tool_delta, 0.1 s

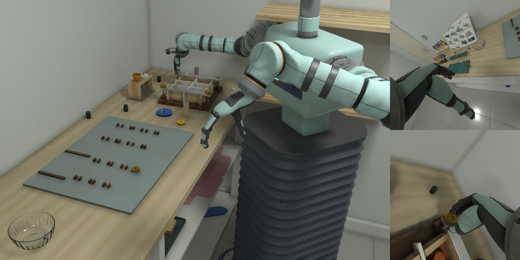R -75 740 1983, -3 100 -5, -18 5 98, 19, tips 12 24 104, 20 57 105, 5 55 104. L 74 466 825, 0 100 0, 91 0 42, 81, tips 13 10 103, 18 -89 104, 3 -90 105. Base. Camera 828, 1 48 88, 100 -2 0

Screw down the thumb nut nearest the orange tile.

R501500499499500553485t504521492i498489497m500490495 L500499500500500500500 B500500500
